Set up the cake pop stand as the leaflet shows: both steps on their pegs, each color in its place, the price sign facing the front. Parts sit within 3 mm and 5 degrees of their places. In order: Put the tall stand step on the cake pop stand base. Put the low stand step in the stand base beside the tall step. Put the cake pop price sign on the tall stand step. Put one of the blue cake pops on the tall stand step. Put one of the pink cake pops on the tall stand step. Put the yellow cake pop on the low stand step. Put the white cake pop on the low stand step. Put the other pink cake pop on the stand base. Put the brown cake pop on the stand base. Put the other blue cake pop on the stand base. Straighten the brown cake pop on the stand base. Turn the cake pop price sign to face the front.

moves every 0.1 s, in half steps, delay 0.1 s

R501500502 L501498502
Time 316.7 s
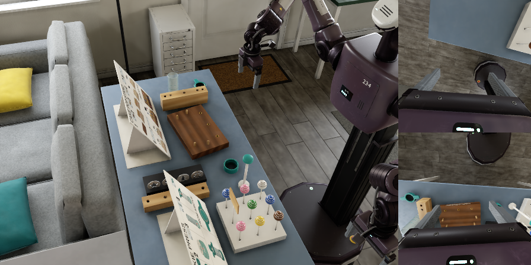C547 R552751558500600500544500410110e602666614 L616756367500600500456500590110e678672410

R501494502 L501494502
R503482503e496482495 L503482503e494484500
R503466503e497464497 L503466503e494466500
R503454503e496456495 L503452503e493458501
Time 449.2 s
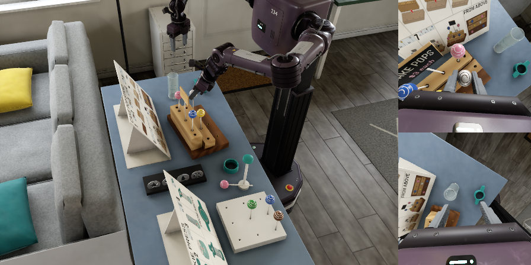C547 R477756625500600500564500577070e500673694 L493773557452587516532500595030e571690491

L503520497
L503526497
L502528499501502502500
L499528498
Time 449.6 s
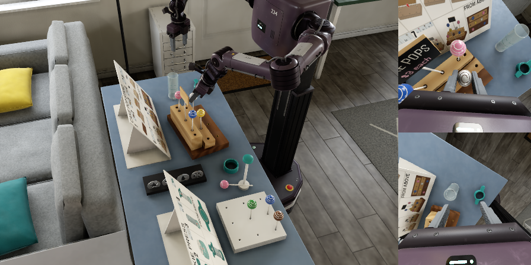C547 R477756625500600500564500577070e500673694 L493778557453587516532500595030e571692491

L500528500
L501524502e491508502
L501518502
L502508499
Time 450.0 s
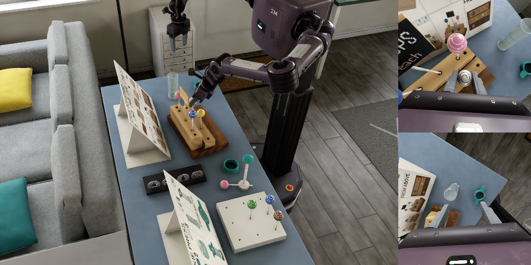C547 R477756625500600500564500577070e500673694 L492784557452586517533500594030e570696491

hold
hold
L504500499500500500516
hold
hold
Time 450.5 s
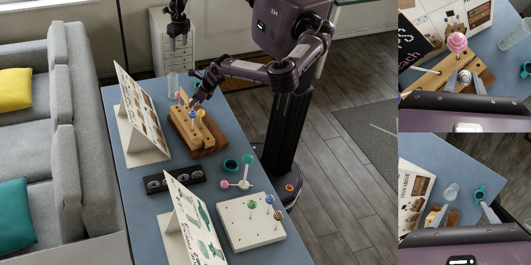C547 R477756625500600500564500577070e500673694 L492784557452586517533500594030e570696491

L502500499
hold
hold
L503498500
hold
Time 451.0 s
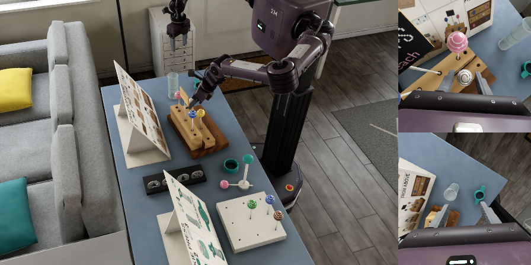C547 R477756625500600500564500577070e500673694 L492785557452586517533500594046e570696491

hold
hold
L509488498
L517474495
L534458494499500498500
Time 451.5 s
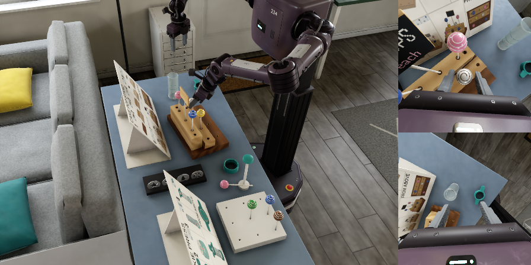C547 R477756625500600500564500577070e500673694 L493783557452586517533500594046e570696491

L556450494495502497500
L580466497488506489500e513462494
L597490495481510482500
L594500471477514477500
